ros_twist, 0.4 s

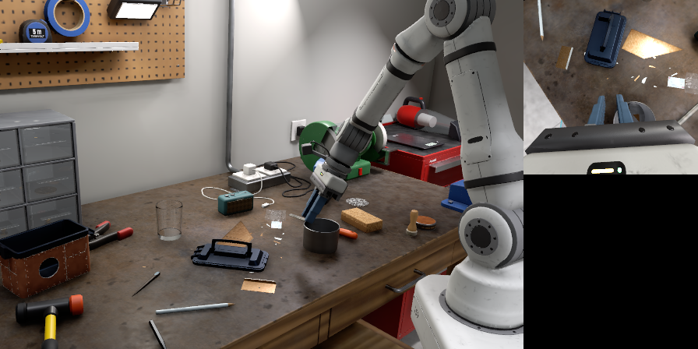R 381 -306 1008, 42 10 -90, 22 -98 0, 20. Camera 466 849 1481, 3 -95 -31, -100 -4 4

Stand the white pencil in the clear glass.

twist: {linear: {x: 0.135, y: 0.206, z: 0.004}, angular: {x: 0.06, y: -0.27, z: 0.06}}
gripper: {position: 0.030}
